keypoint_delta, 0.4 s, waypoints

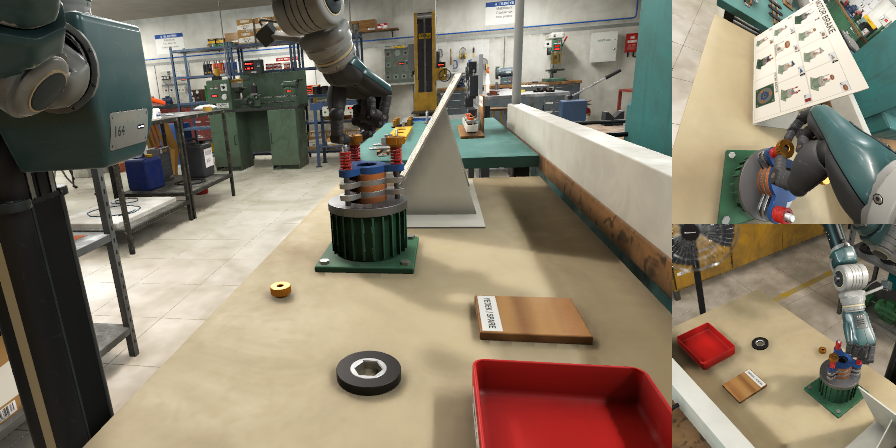R 25 96 759, -1 100 1, 64 0 77, 12, tips 19 28 107, 18 64 107, 6 45 63, -11 43 56, -22 42 51. Base. Camera 264, -2 28 96, 100 7 0

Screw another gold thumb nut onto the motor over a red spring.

R502500498502500513497500483t498502498i501496498m500500501r500500500l501500500 B500500500
